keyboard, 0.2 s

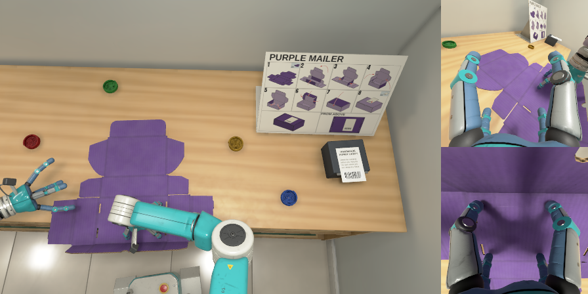R -238 1004 111, 0 100 0, -74 0 68, 126, tips 0 -70 123, 69 0 123, 0 69 123, -69 0 123. L -461 885 201, 80 33 50, 50 -83 -25, 126, tips 0 74 123, 74 0 122, 0 -75 122, -74 0 123. Base. Camera 1845, 1 94 34, 100 -1 0

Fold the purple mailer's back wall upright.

R> f8 x1 L> a8 f12 w11 k3 q4 l7
